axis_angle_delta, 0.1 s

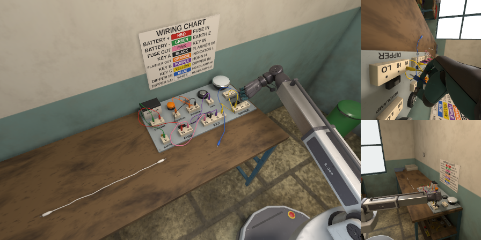R 809 2 100, 61 42 -68, -57 82 -1, 0, tips 18 37 104, 20 57 103, 7 32 70, -8 29 64, -17 31 57. Base. Camera 187 615 841, 61 -23 -76, -38 -92 -3

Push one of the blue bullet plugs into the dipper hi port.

position: 0.0 0.0 -1.6; thumb: 0.1 0.5 -0.3; index: 0.1 -0.4 -0.3; middle: 0.0 0.0 0.0; ring: 0.0 0.0 0.0; little: 0.1 0.0 0.0
